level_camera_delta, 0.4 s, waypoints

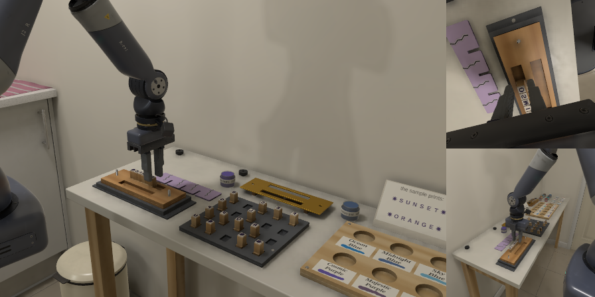R -166 435 963, 0 100 0, -61 0 -79, 26. Camera 493, 0 36 93, 100 -1 0

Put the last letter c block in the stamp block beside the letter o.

R557473478500500500500
